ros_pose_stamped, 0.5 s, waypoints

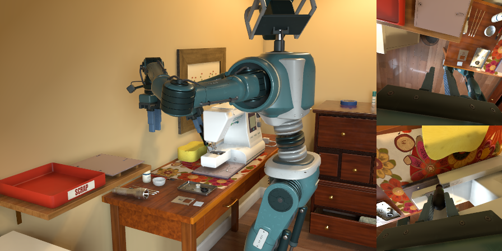R 512 -295 950, -29 -15 -94, 0 -99 16, 25. L 357 328 1098, 0 0 -100, -1 -100 0, 23. Base. Camera -393 1389 1382, 49 -85 -21, -87 -50 -2
right_pose: {position: {x: 0.5124, y: -0.2952, z: 0.9500}, orientation: {x: 0.986, y: -0.010, z: -0.147, w: 0.079}}
right_gripper: {position: 0.0253}
left_pose: {position: {x: 0.3565, y: 0.3285, z: 1.0984}, orientation: {x: -1.000, y: 0.003, z: -0.002, w: 0.000}}
left_gripper: {position: 0.0233}
base: {forward: 0.0000, left: 0.0000, turn_left: 0.000}

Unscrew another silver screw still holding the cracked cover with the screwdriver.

right_pose: {position: {x: 0.5125, y: -0.2957, z: 0.9526}, orientation: {x: 0.984, y: -0.066, z: -0.140, w: 0.087}}
right_gripper: {position: 0.0003}
left_pose: {position: {x: 0.3566, y: 0.3283, z: 1.0980}, orientation: {x: -1.000, y: 0.003, z: -0.001, w: 0.001}}
